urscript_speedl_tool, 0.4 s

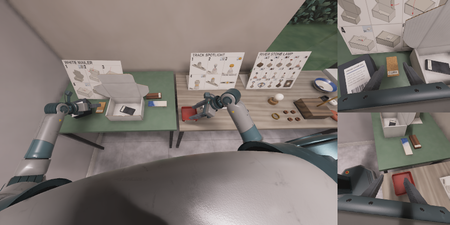R 158 643 356, -50 85 16, 31 0 95, 73. L -543 693 443, 6 79 61, 100 -9 1, 67. Base. Camera 785, 0 87 48, 100 0 0

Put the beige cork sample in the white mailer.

speedl(in_tool([0.000, 0.000, 0.000, 0.00, 0.00, 0.00]), a=5) # right
rq_move(109) # right
speedl(in_tool([0.000, -0.008, 0.007, 0.07, -0.02, 0.07]), a=5) # left
rq_move(121) # left
set_base([0.000, 0.000, 0.000])
